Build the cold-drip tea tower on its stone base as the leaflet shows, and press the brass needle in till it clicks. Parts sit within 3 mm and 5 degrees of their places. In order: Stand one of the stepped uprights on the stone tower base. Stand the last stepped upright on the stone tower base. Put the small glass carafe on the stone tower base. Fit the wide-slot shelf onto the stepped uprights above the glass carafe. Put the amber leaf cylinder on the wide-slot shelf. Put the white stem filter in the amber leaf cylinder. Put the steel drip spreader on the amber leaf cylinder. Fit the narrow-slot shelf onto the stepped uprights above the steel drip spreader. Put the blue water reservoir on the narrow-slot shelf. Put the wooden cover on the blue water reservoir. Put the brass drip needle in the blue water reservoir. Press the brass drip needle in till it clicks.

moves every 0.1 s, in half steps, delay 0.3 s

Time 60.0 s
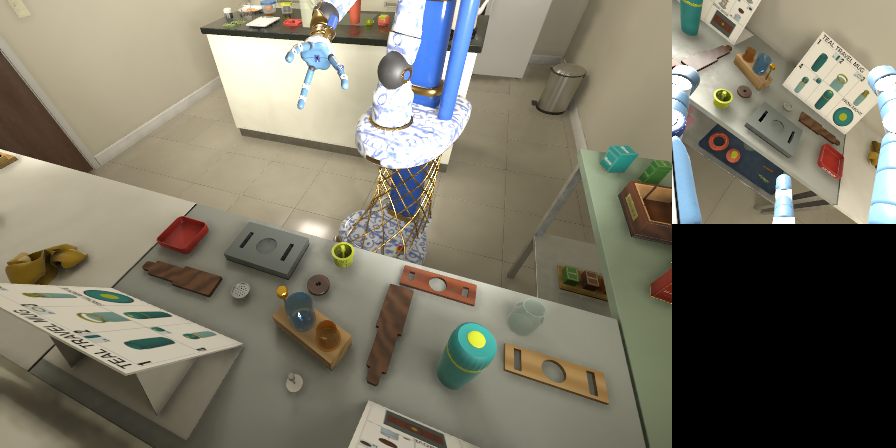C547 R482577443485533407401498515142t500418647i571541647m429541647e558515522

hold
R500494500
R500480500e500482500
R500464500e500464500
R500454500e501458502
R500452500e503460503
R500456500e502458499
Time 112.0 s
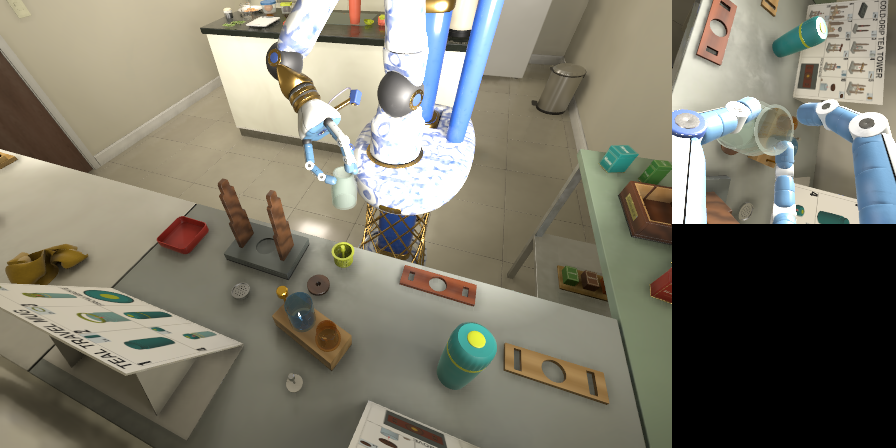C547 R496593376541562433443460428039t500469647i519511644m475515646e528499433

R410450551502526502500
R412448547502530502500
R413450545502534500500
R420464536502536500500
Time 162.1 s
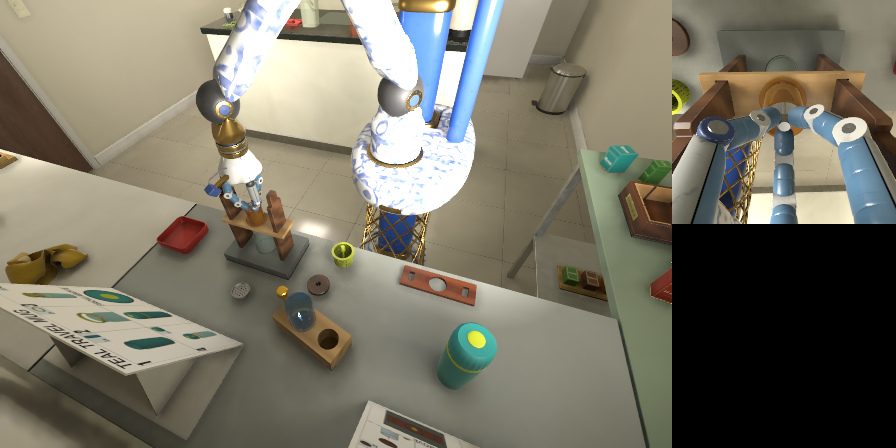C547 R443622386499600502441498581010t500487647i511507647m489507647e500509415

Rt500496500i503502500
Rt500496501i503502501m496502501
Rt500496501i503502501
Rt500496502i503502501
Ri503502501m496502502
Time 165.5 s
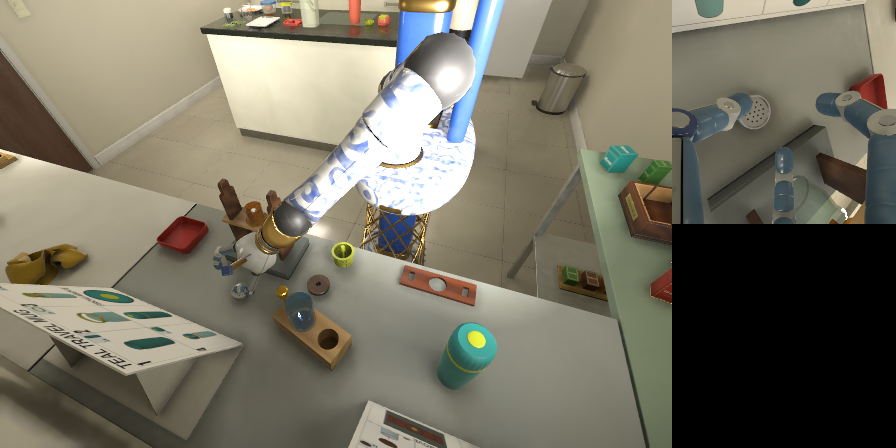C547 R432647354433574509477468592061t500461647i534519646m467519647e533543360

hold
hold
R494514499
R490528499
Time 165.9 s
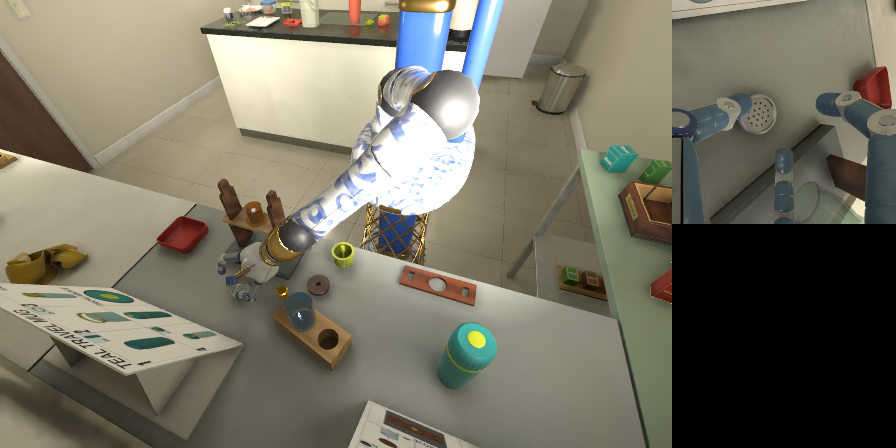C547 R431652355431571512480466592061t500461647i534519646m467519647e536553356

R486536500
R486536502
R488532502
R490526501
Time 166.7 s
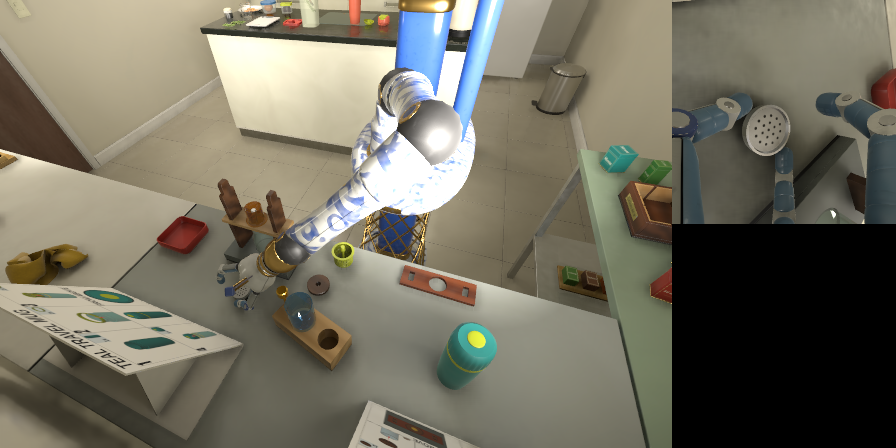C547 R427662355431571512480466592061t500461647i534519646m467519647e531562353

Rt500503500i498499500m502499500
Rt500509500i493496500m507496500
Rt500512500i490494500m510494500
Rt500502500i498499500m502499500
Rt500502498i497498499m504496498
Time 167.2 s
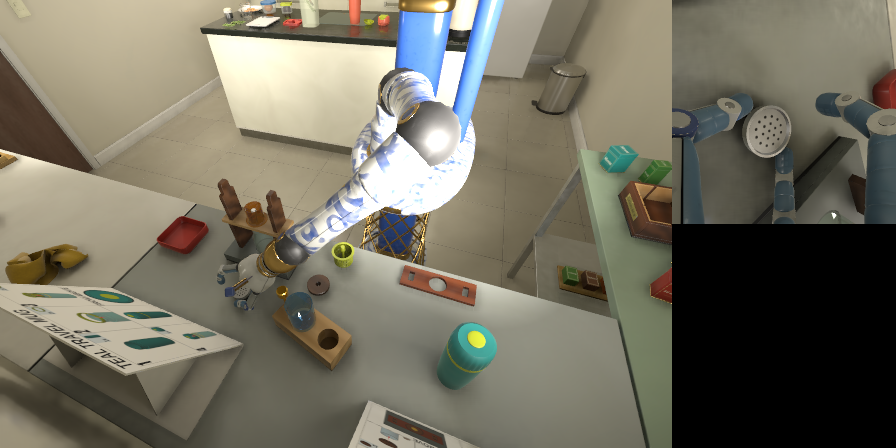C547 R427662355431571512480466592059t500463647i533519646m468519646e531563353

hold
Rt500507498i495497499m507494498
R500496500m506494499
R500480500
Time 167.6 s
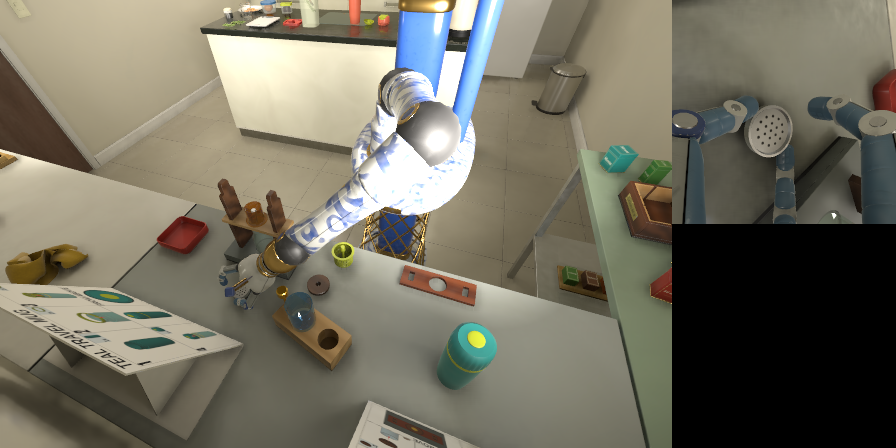C547 R427663355431571512480466592049t500467647i527515646m472518647e531563353

R500462500m505493498
R499442504
R499424508500502500500
R498408514500504500500
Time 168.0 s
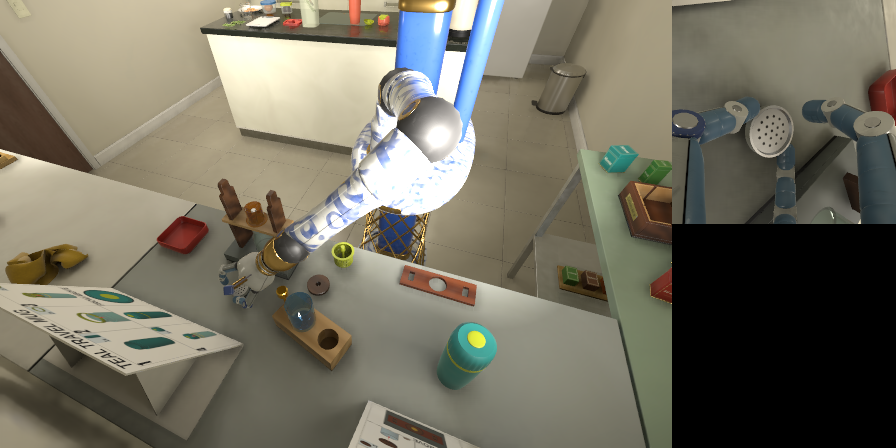C547 R427660355431571512480466592044t500468646i523513645m473518647e531561353

R499398520
R498392527500504500500
R498394531
R501396536502504498500
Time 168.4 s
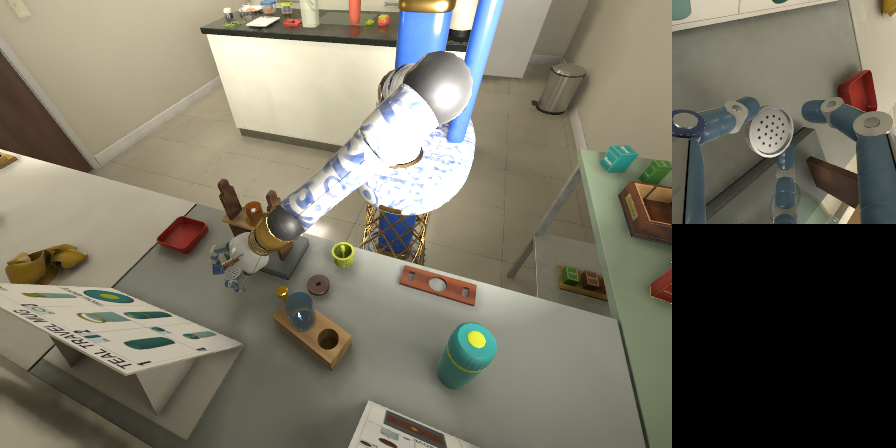C547 R427645357431572512481466592044t500468646i522513645m473518647e533548358

R506400544502506498500e515424562
R516408552502508500500
R527420565502510500500
R543446575502516502500m505492498
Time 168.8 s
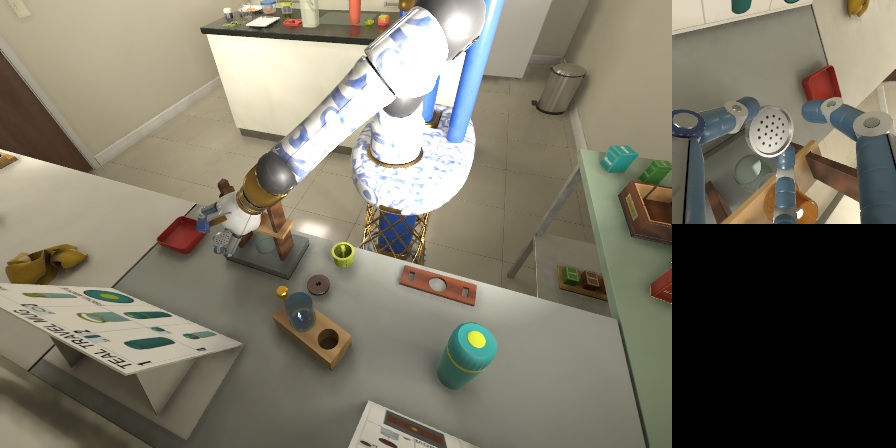C547 R428620365433573513483467593044t500468646i522513645m473518647e535530369

R550476578501522506500
R543514562501524506500
R533546544503520504500
R518554524502512502500
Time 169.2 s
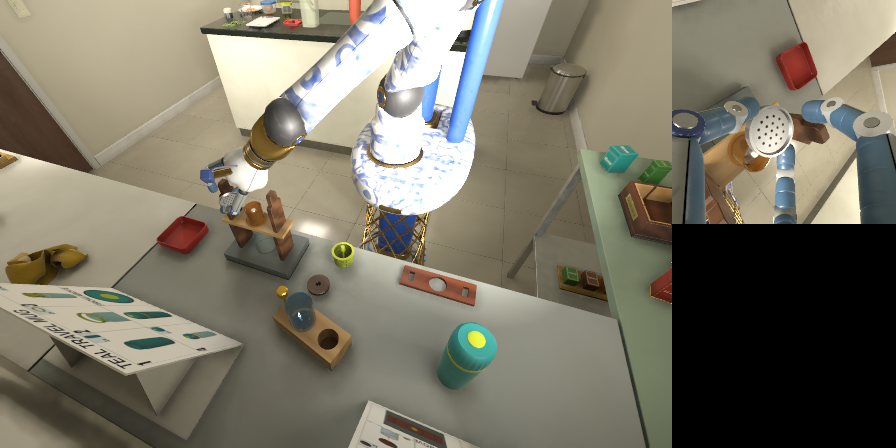C547 R435606380434573519491467594044t500468646i522513645m473518647e543517382

R507544509
R500526502500502500500
R500508500500502500500
R500500500
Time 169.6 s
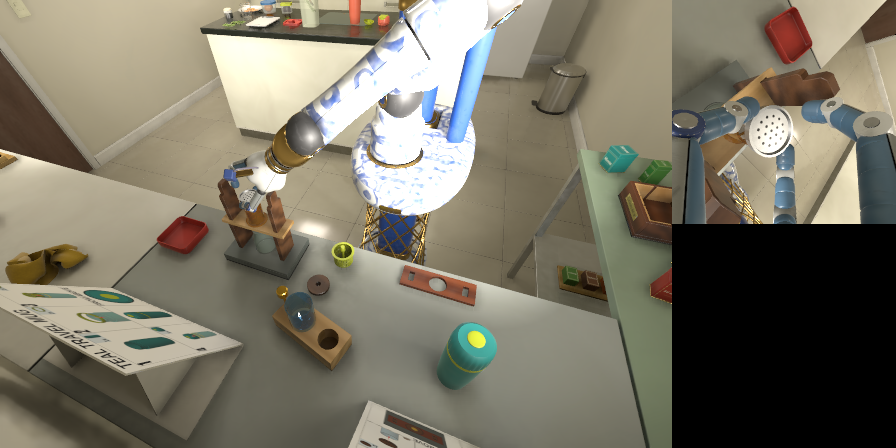C547 R442614388435571527503466594044t500468646i522513645m473518647e550523377

hold
hold
R500504500500500498500
R500508500
R498508500500500498500
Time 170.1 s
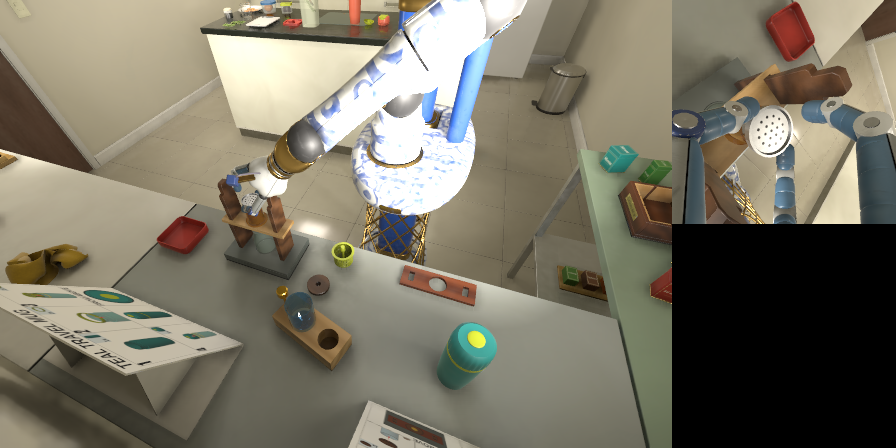C547 R442616388435570528504466594044t500468646i522513645m473518647e550525375

R498510498
R500510500
R500510500
R500510500
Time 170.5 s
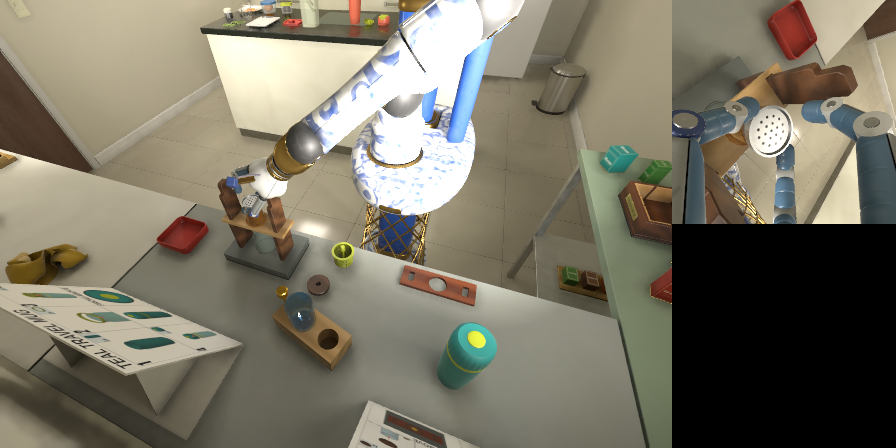C547 R441618388436571528504466594044t500468646i522513645m473518647e548525374

R500510500
R500510500
R500498500
R500496500
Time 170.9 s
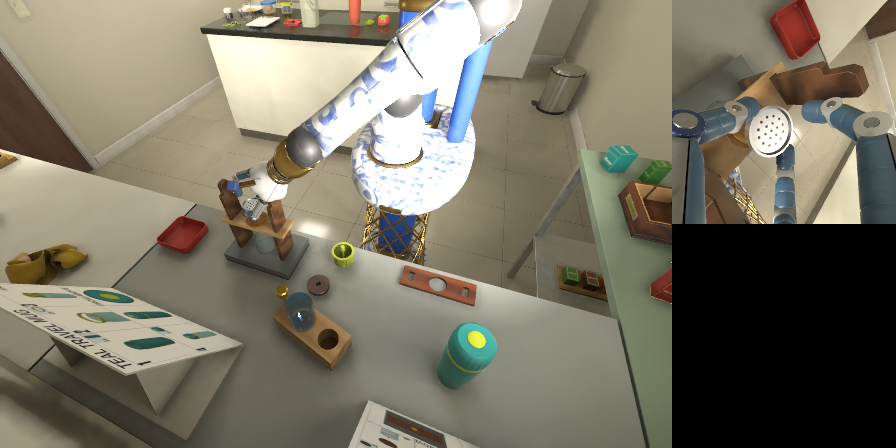C547 R441620388436571528503466594044t500468646i522513645m473518647e548526373

hold
hold
hold
hold
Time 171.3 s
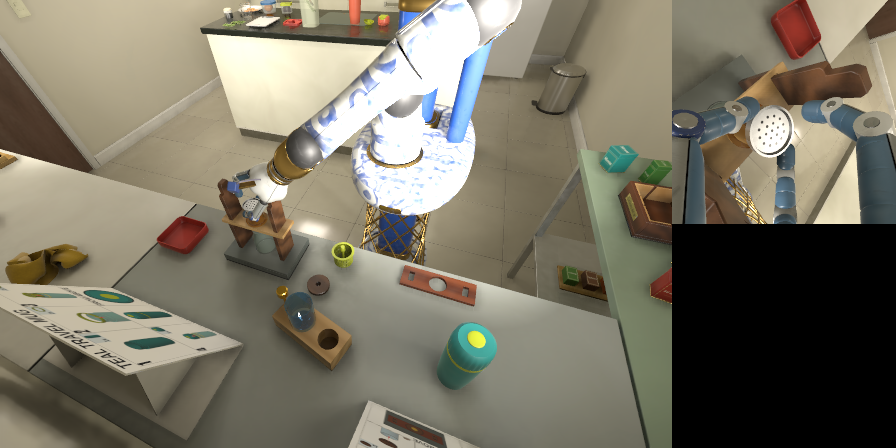C547 R441620388436571528503466594044t500468646i522513645m473518647e548527373

Rt500505499m504494498
Rt500502500m501497500
Rt500499500m499500500
Ri501501500m499501500
Rt500498500i502501500m498501500
Rt500498500i503502500m498501500
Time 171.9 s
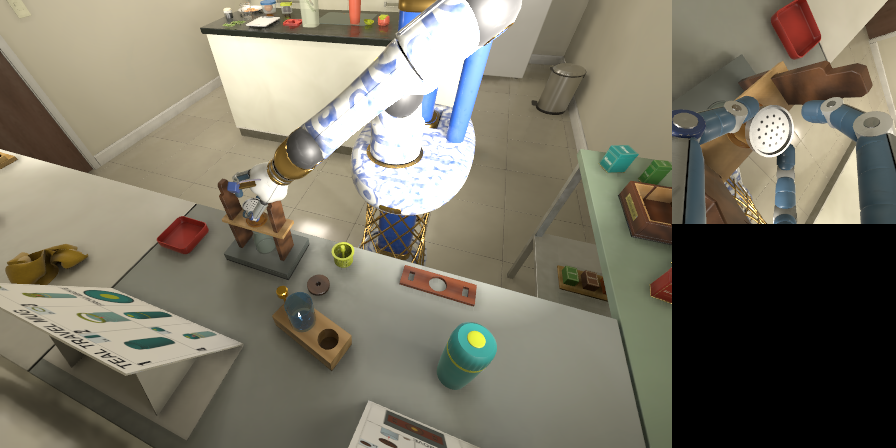C547 R441620388436571528503466594046t500467647i522513645m472518647e548527373

Rt500495500i505503500m496502500
Ri508505501m496501500
Rt500498500i507504501m497500500
Ri505503501
Ri503502501
hold
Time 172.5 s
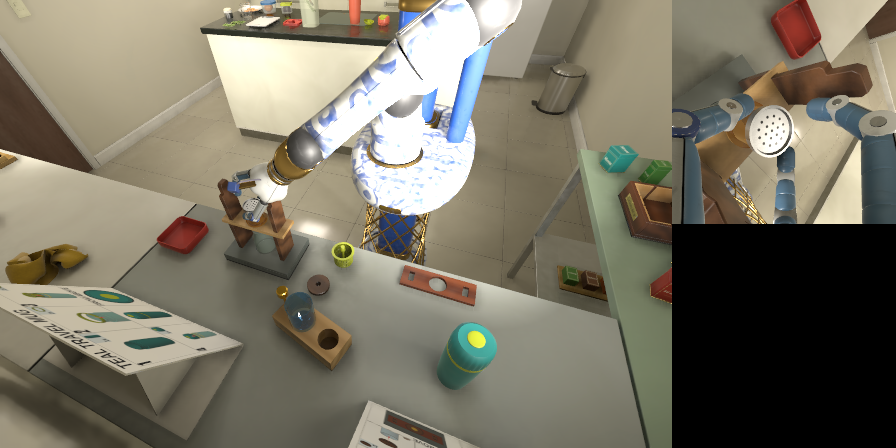C547 R441620388436571528503466594055t500462647i527516645m469520647e548527373

hold
R508480497t500496500i504502500m496501500
R517458493t500491500i508505500m491504500
R527440492500500498500t500486500i513507500m487507500
R533430489500500498500t500487500i512507500m488507500
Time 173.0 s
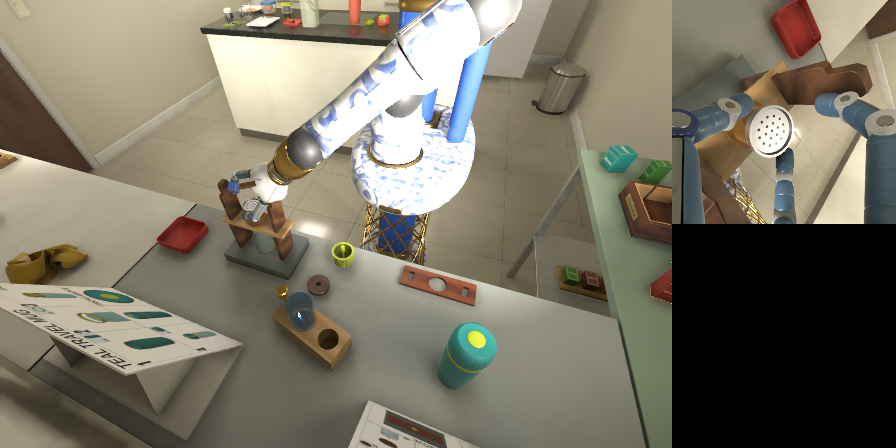C547 R441620388436571528503466594060t500462647i533519647m467520647e548527373

R544420482495500497500
R555422478491500491500
R567436476486500484500
R575460473479500479500e514452599
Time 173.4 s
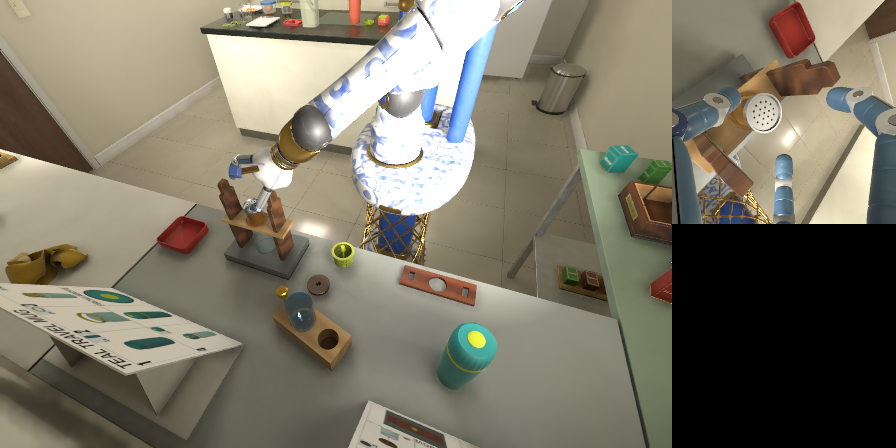C547 R447608386437572527502467594085t500449647i544525647m456525647e555520382

R579486473476500475500e503460591
R581510476476502473500e497470575
R584528478476502473500e495478561
R588540477476500473500e494482553
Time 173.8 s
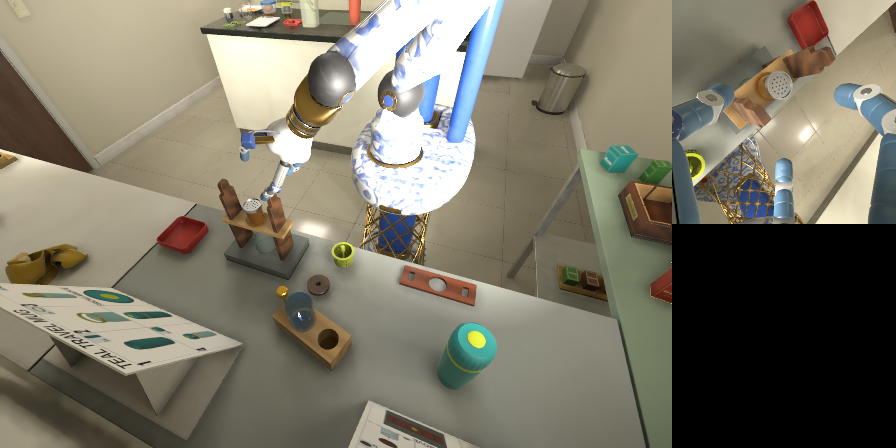C547 R461596380444581517499478598093t500446647i547527647m453528647e562509402

R587548484480502475500e492488542
R587554486484502476500e491492534
R587558486487504478500e489492522
R587558487489506479500e486492512
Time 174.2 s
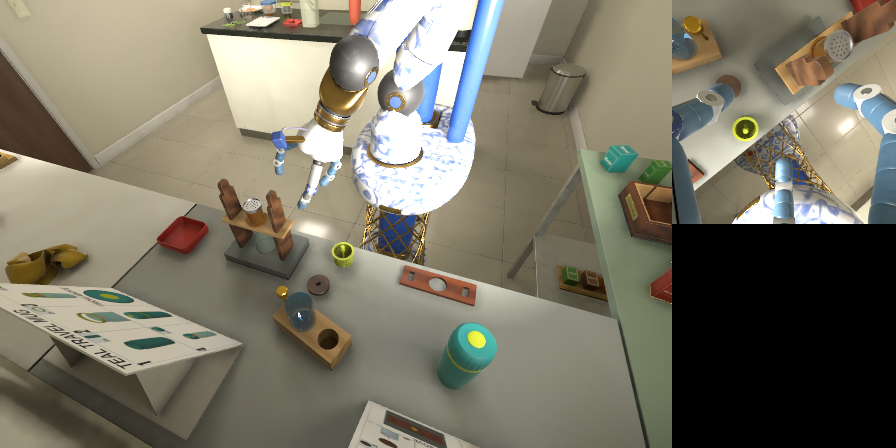C547 R480601374460592502496497600093t500446647i547528647m452528647e562504416

R587558487493508481500
R587558486495510480500
R587558486497512482500
R587556484500512484500
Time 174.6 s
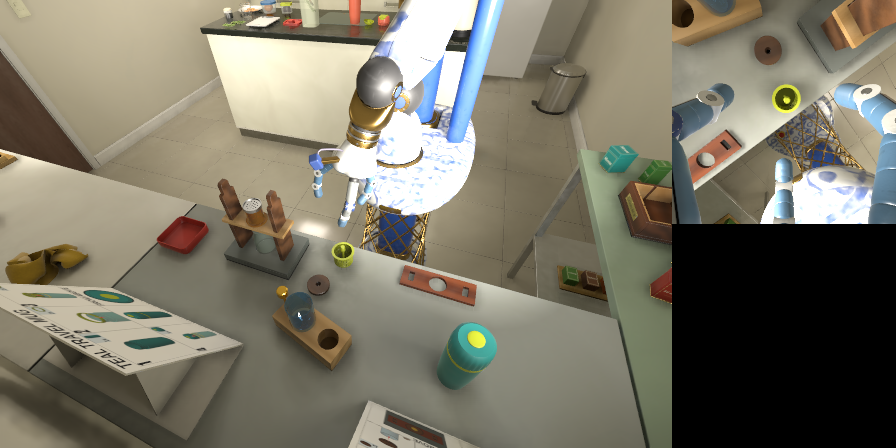C547 R499613370474596493500507600093t500446647i547528647m453528647e561503421

R586556482502514486500
R588556481502516486500
R586558480502518486500
R584558480502518486500
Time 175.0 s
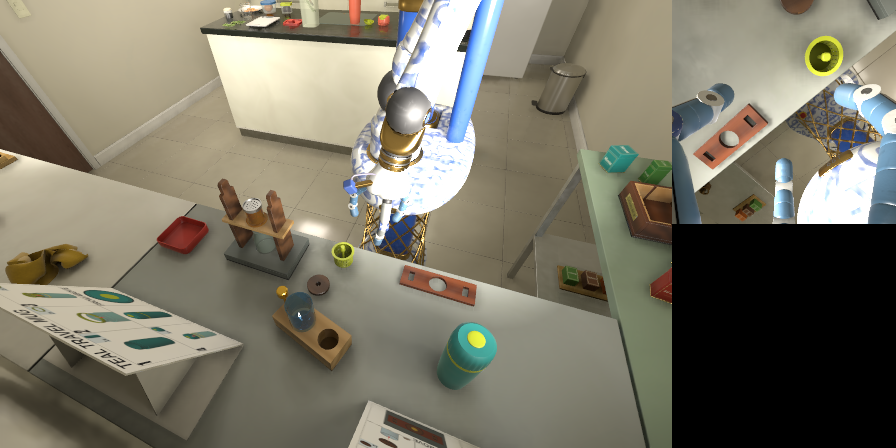C547 R515624368484598493508508599093t500446647i547528647m452528647e562504416

R582560478504520485500
R578562479504520487500
R566562482503518490500
R551558487501516490500
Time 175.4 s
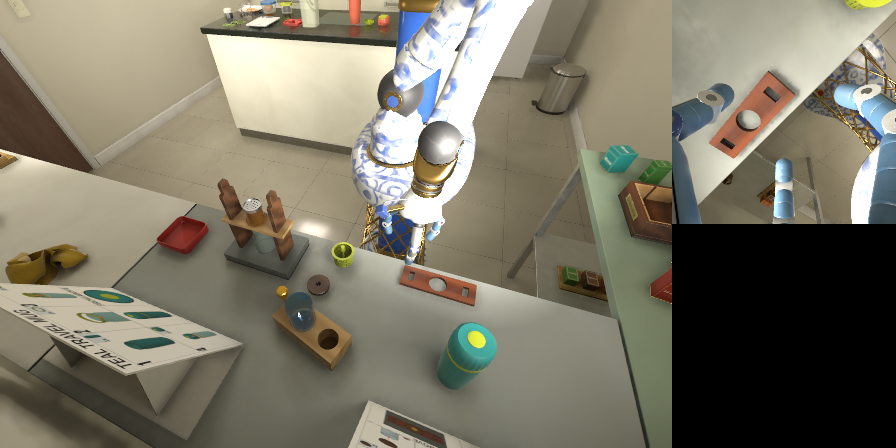C547 R536638362492600497523504597094t500446647i547528647m452528647e570511406

R529550492501510492500
R514540496501506494500
R504522499
R500506500
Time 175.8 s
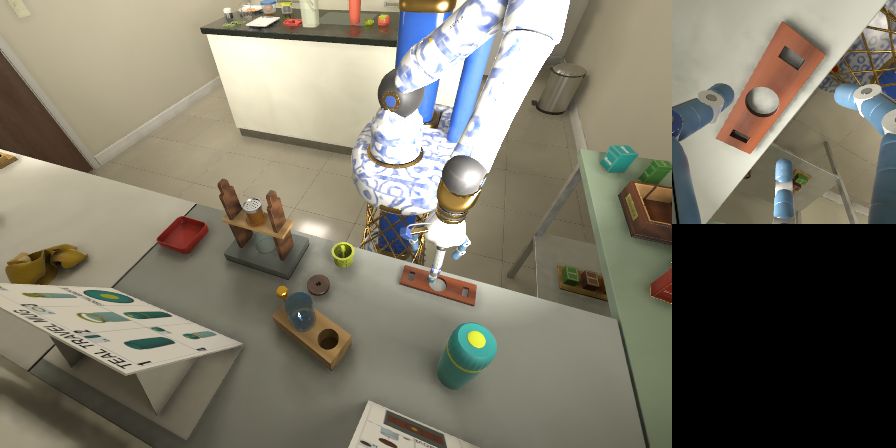C547 R551651358499600501536500593094t500446647i547528647m452528647e577520396

hold
hold
R501514496500502500500
R503528492500504502500
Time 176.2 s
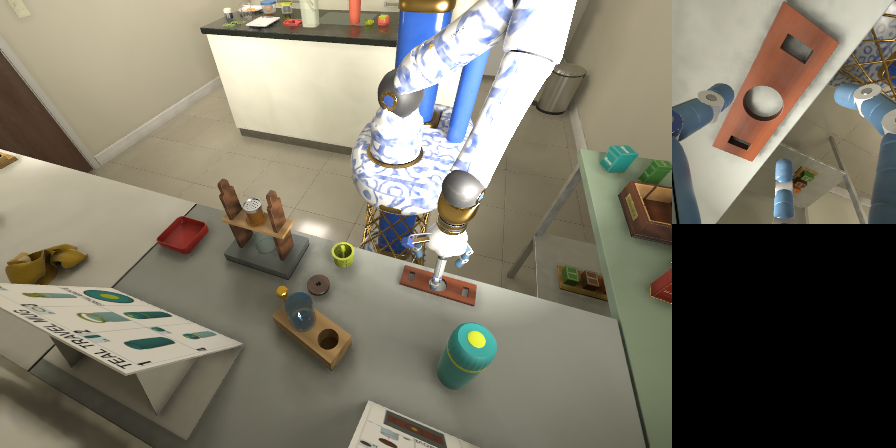C547 R553656358501600501538498593094t500446647i547528647m452528647e577523391

R503534492
R501534496
R499528496
R500522498
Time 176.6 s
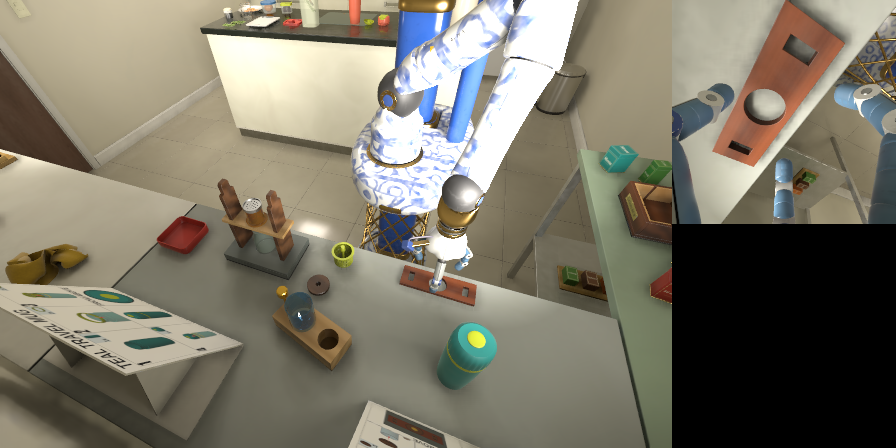C547 R553659357501600501539499592094t500446647i547528647m452528647e578526388

R500512500
R500504502500500500500
hold
hold
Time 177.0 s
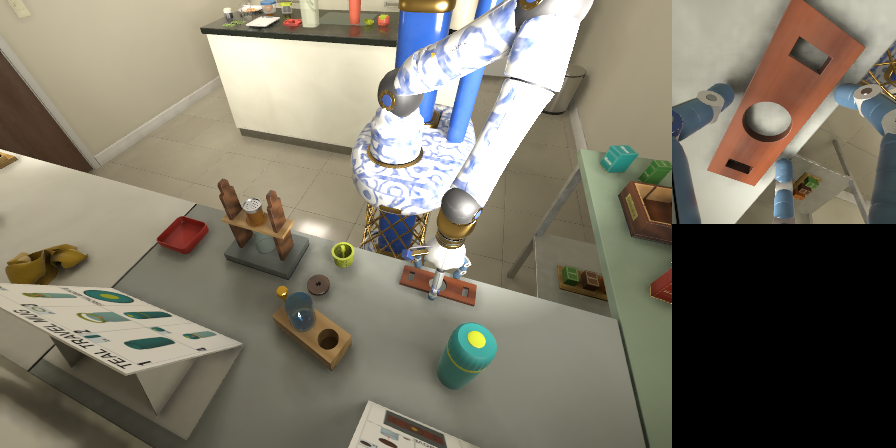C547 R553665356500600501539499592094t500446647i547528647m452528647e578530383

Rt500503500i498499500m502499500
R500504500t500508500i493496500m507496500
Rt500512500i489494500m511494500
R500506498t500511500
Rt500506500i489494500m511494500
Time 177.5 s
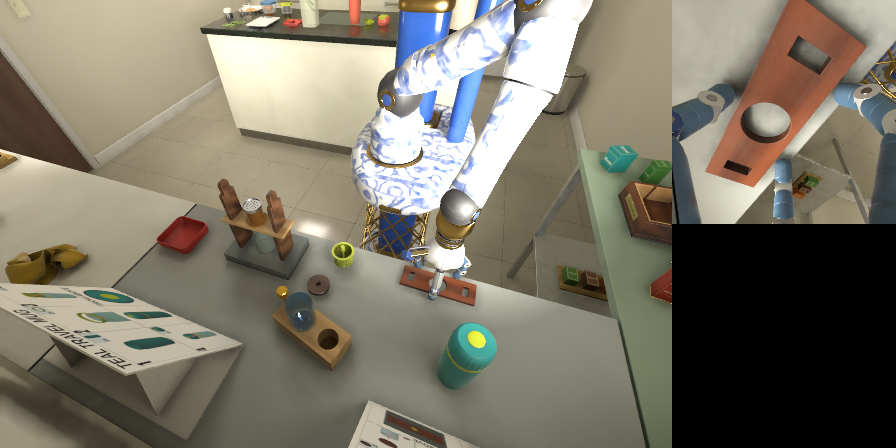C547 R553666356501600502540498592092t500447647i547527647m453527646e577530383

Rt500503499i497498500m503498500
Rt500508498i490494499m510494499
Rt500515497i484490497m517490497
Rt500516497i482488496m519488496
Rt500518496i483487496m517487496
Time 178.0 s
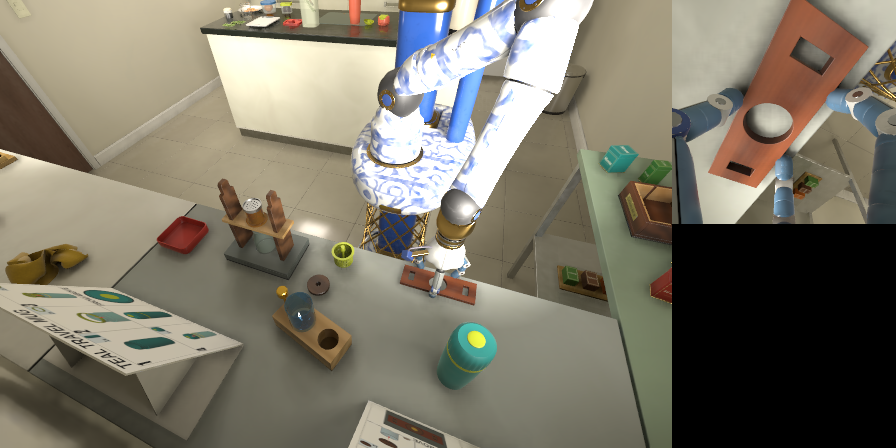C547 R553666356501600502540498592079t500453647i541524647m458524646e577530383

Rt500518497i491487497m509487498
Ri496486498m503487499
Ri499485498m501486499
hold
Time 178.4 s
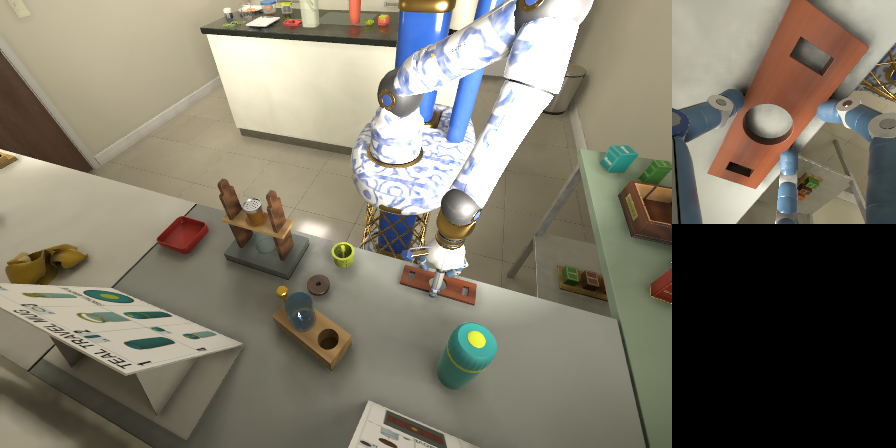C547 R553666356500600501540499592063t500455646i528523645m471523645e578531383

R500502500m500485499
R500486500i499485499m499485499
R496466501
R486446502i501486498m498486498
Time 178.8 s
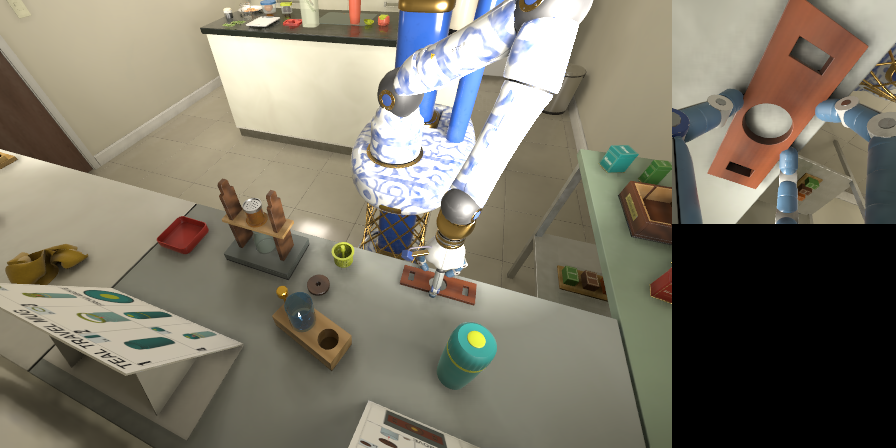C547 R553666356500600501540499592063t500454646i529521645m471522645e577530383

R473434506t500520496i502485498
R455426509
R441424512502500500500
R431424514
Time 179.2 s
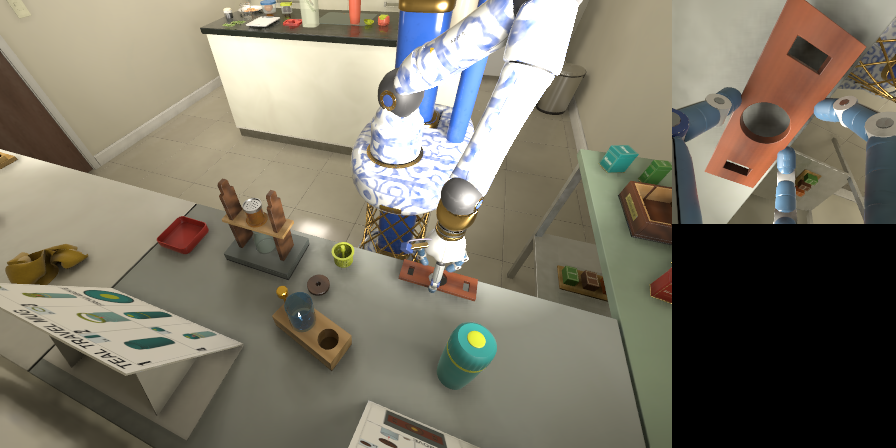C547 R551657356501600501540499592064t500452647i529520645m470520645e577526388

R427426514
R423426515
R422428517502502500500
R419432516
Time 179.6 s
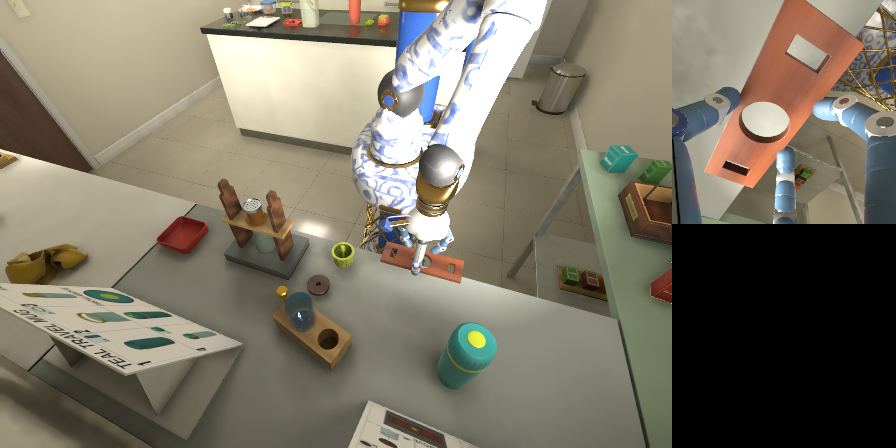C547 R538641359502600501540498592064t500451647i529519645m470519645e569515397

R419434516e480484527
R415434516e489490520
R415436516
R413438516
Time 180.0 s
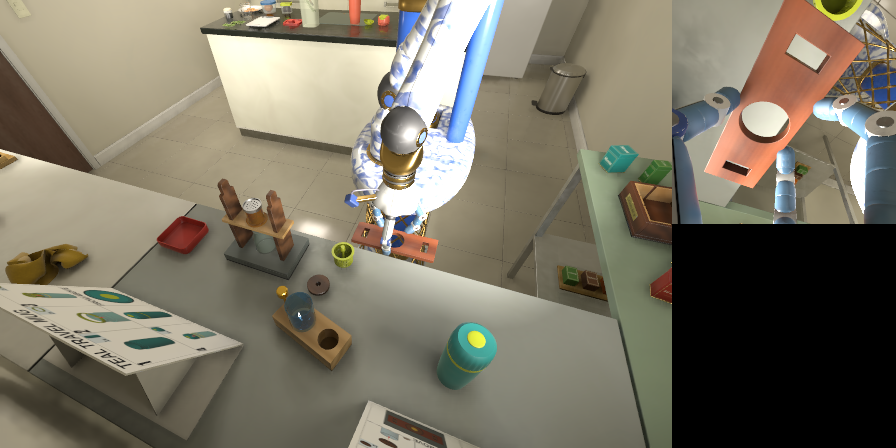C547 R522626363503600501540498591064t500451647i529519645m470519645e559507406

R413440516
R414442518
R410442521503498504500
R408446523
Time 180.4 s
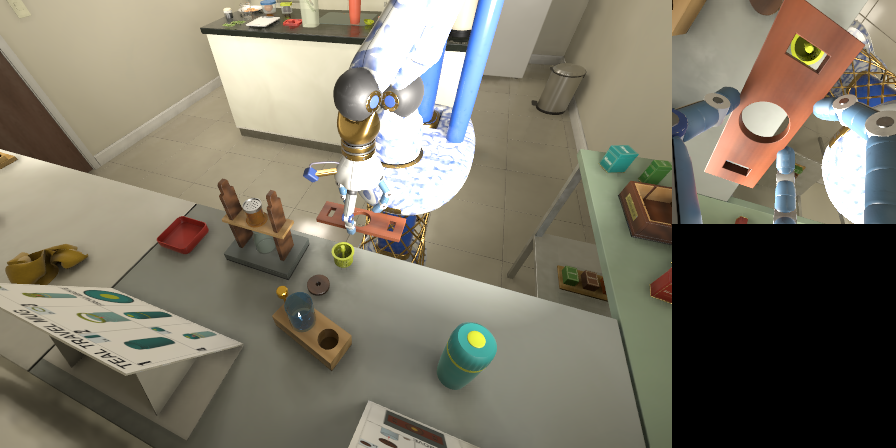C547 R504612367503600501540498591064t500451647i529519645m470519645e554504410

R411452525
R409458527500500502500
R406464532
R404476536e453504481
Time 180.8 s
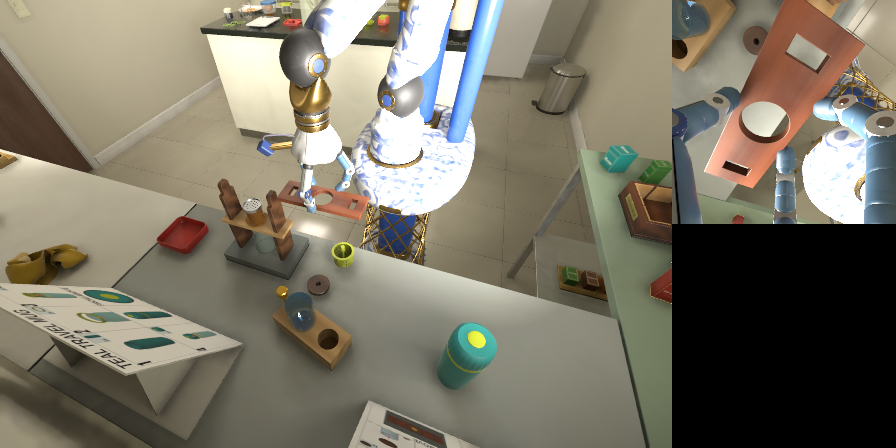C547 R485600372502600502539498592064t500451647i529519645m470519645e546502411

R403488540499500504500
R405502542
R409514543498500502500
R421528540498500500500
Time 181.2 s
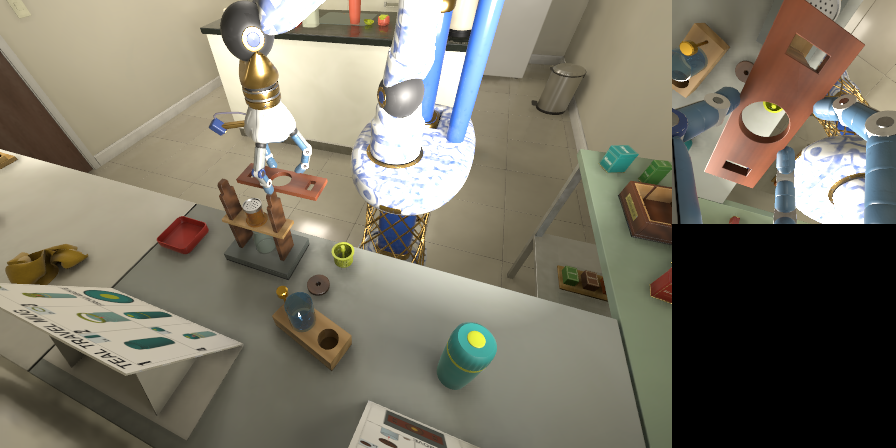C547 R464594379502600501539498592064t500451647i529519645m470519645e536503407

R438534533
R462536520
R481536511
R494522503
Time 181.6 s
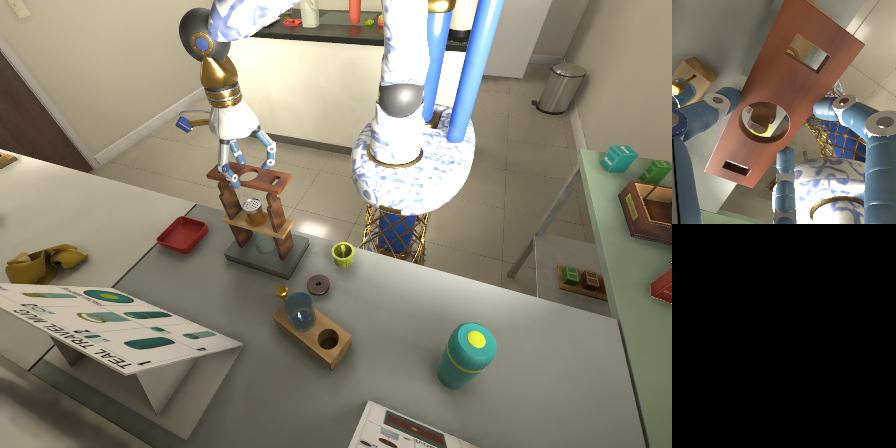C547 R448597387502600500539500592064t500451647i529519645m470519645e524508398

hold
hold
hold
R500500502
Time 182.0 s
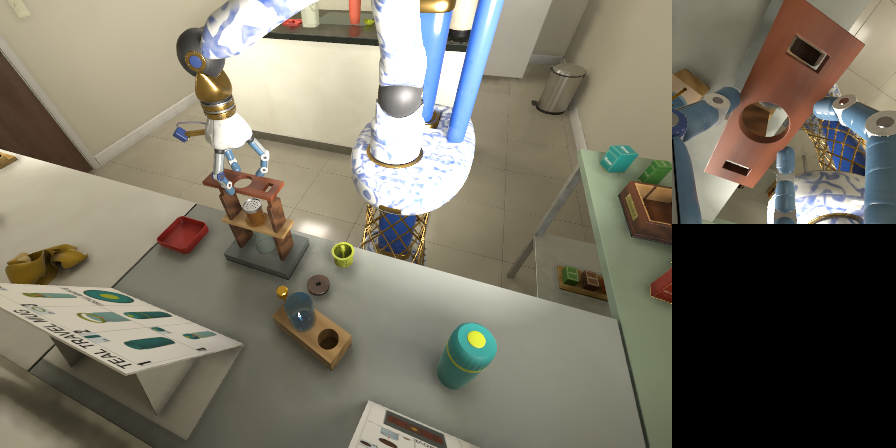C547 R442603390501600499539500592064t500451647i529519645m470519645e518511394

R501502504498500500500
R503506504
R501508504
R500510502
R500510500
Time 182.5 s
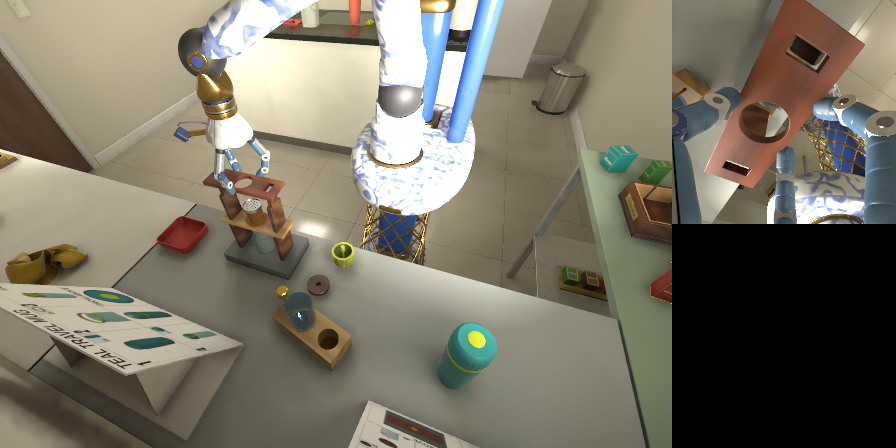C547 R443604390501600499539501592064t500451647i529519645m470519645e518511395

R500510500
R500510500
R500510500
R500508500i502487498m497488499
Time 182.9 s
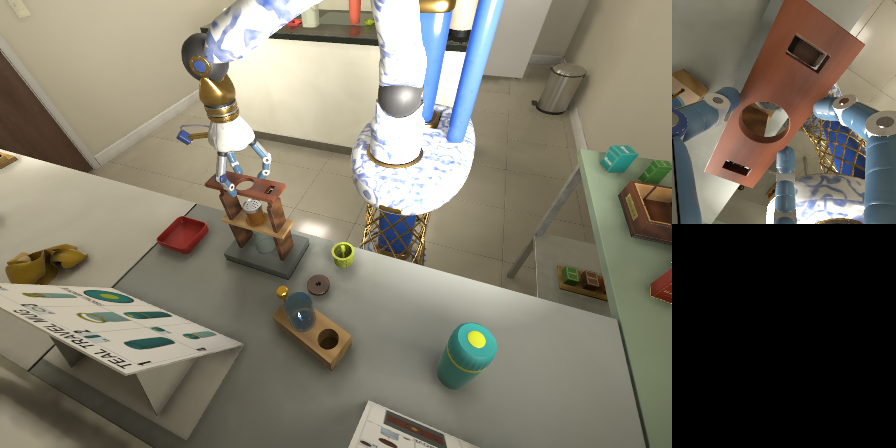C547 R443606390501600498539501592064t500451647i529519645m470519645e517511395

R500508500
R500510500
R500510500
R500510502
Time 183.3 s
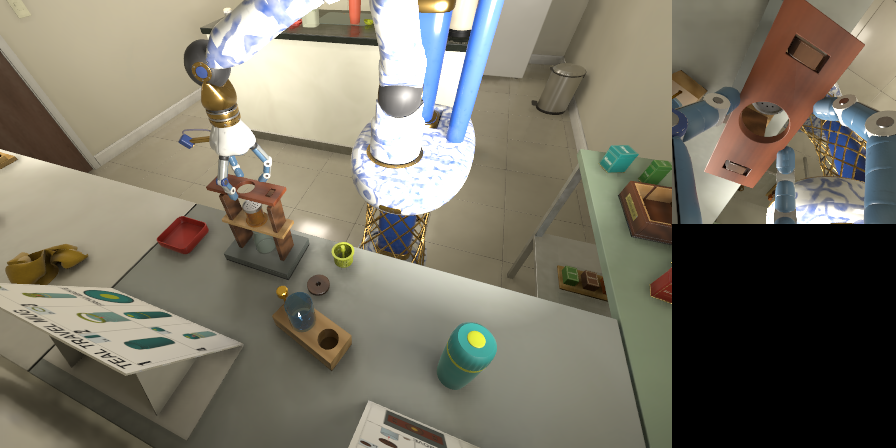C547 R443608390501600498539501592064t500451647i530519645m470519645e517511394

R500510502
R500510500
R500510500
R502510500
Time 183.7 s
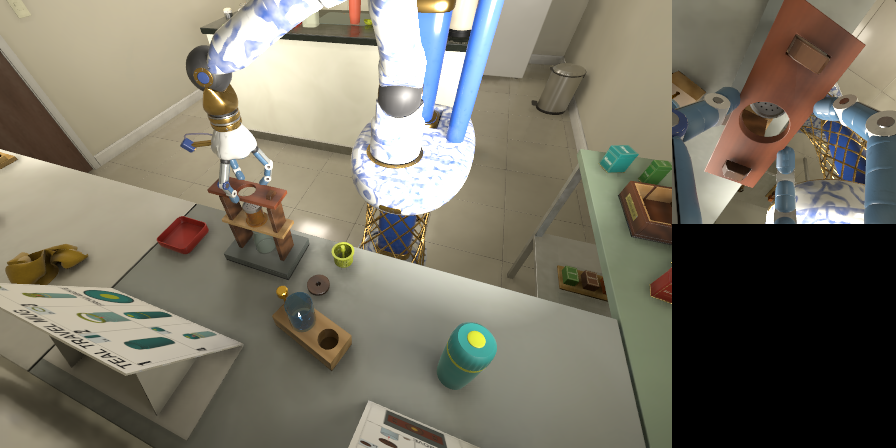C547 R443610390501600498539501592064t500451647i530519645m470519645e516512393

R502508500
R500498500
hold
hold
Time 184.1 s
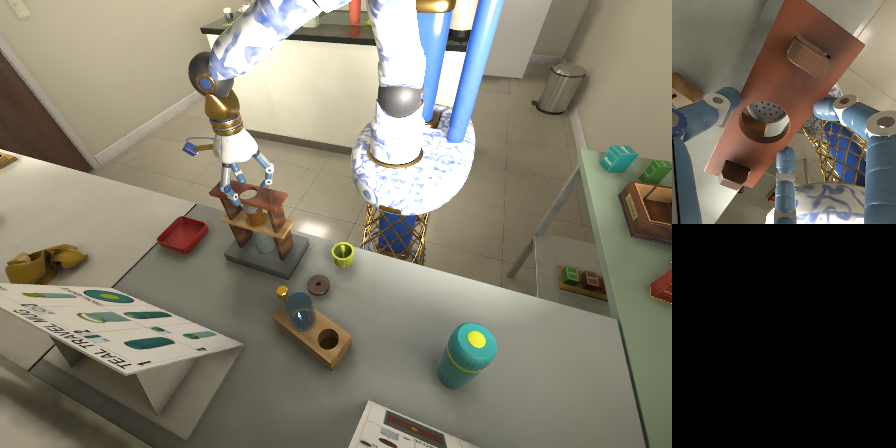C547 R443613390501600498540501592064t500451647i529519645m470519645e515513392

hold
R500500500
hold
Rt500518497i500492500m500493500
Rt500507499i500496500m499497500
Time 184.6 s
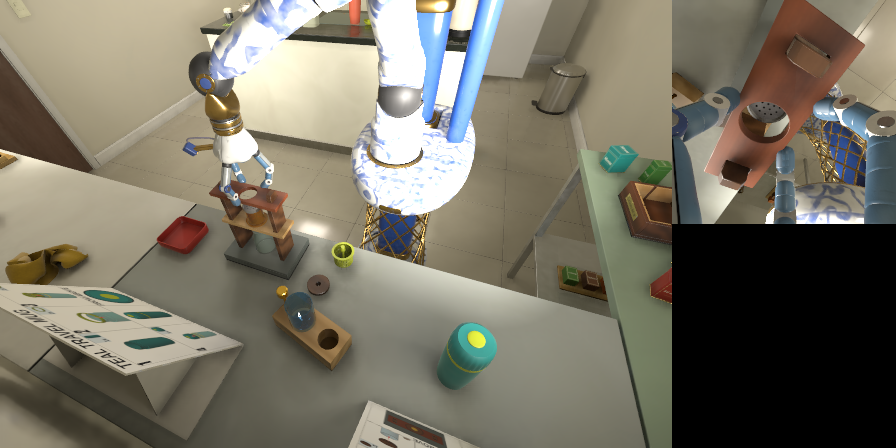C547 R443612390501600498539501592064t500451647i529519645m470519645e515513392

Rt500499500i501500500m499500500
hold
Rt500498500i502500500m498500500
Rt500498500i503501500m497501500
Rt500496500i507503500m493503500
Rt500492500i516507501m485507501
Rt500495500i514506501m487506501
Rt500499500
Rt500503500i504501500m496501500
